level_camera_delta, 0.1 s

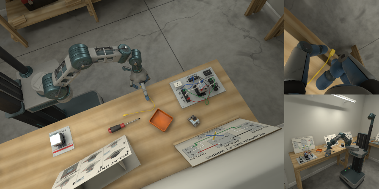R -94 1136 531, 3 98 -17, 93 3 37, 19, tips 0 -26 157, -24 0 99, 0 12 143, -127 0 135. Base. Camera 1996, -7 92 38, 100 7 0

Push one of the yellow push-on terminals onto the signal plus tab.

R501498500494499502503t500500500i500500500m500503504r500500500 B500500500
